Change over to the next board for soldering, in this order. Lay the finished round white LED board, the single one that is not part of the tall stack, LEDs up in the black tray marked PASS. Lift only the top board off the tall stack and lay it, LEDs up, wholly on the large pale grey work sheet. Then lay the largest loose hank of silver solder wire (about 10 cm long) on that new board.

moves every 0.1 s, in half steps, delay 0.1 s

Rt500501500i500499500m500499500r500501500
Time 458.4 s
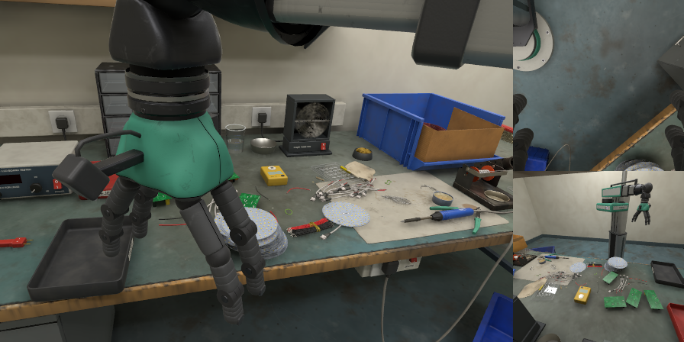C526 R484555313500600500414500550126t518426647i518574647m482574647r482426647e505493299

R504500507t500509500i500491500m500491500r500509500
R511500517t500512500i500488500m500488500r500512500
R522500538500502500500t500511500i500489500m500489500r500511500
R536500560500506500500t500508499i500490499m500490499r500510499
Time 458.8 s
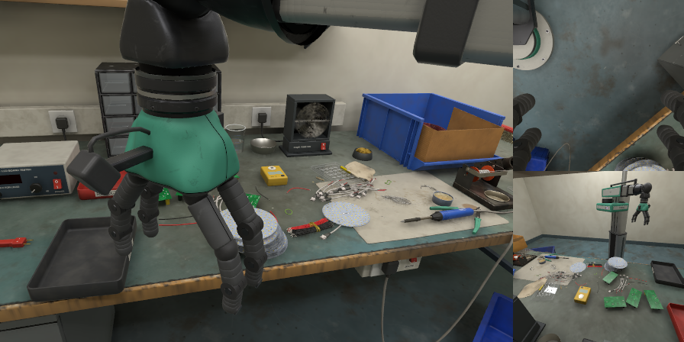C526 R487555317500600500414500551109t518438647i518562647m482562647r482438647e507493302

R548500579500506500500t500506500i500489500m500489500r500511500
R556500593500506500500t500505500i500489500m500489500r500511500
R560500600500508500500t500506500i500488500m500488500r500512500
R560500602502508499500t500507500i500489500m500489500r500511500
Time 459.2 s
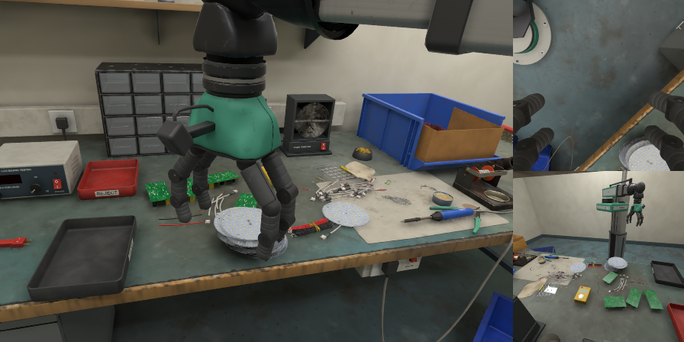C526 R498555337500600499417500556089t518445647i518550647m482550647r482450647e516493320

R562500601502506499500t500508500i500489500m500489500r500511500
R561500599502506499500t500508500i500488500m500488500r500512500
R560500600502508499500t500509500i500488500m500488500r500512500
R560500600502508499500t500509500i500488500m500488500r500512500
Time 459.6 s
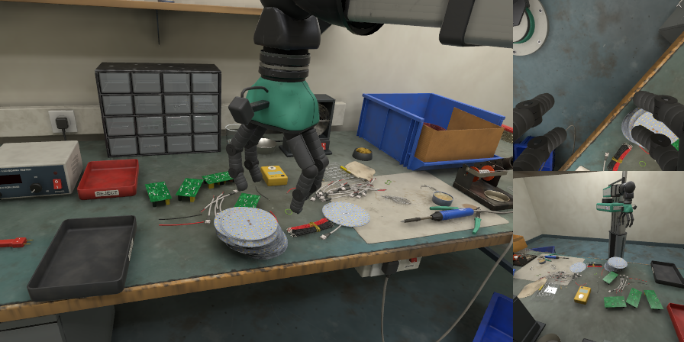C526 R512555359500600500420500560065t518455647i518536647m482536647r482464647e526493339

R561500599500506500500t500509500i500488500m500488500r500512500
R562500601500506500500t500512500i500488500m500488500r500512500
R560500602501508497500t500512500i500494500m500494500r500506500
R560500600501508497500t500512500i500494500m500494500r500506500
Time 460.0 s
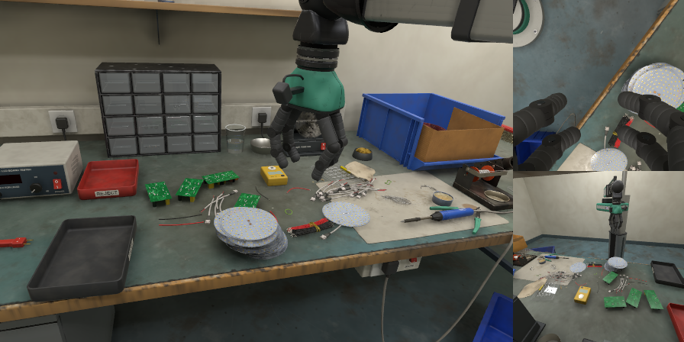C526 R525555382500600499423500564039t518468647i518523647m482523647r482477647e537493360

R560500600502508499500t500512500
R562500601502508499500t500507498i500487496m500487496r500513496
R558500592500506500500t500503500i500499500m500499500r500501500
R550500582500506500500t500506498i500492497m500492497r500508497
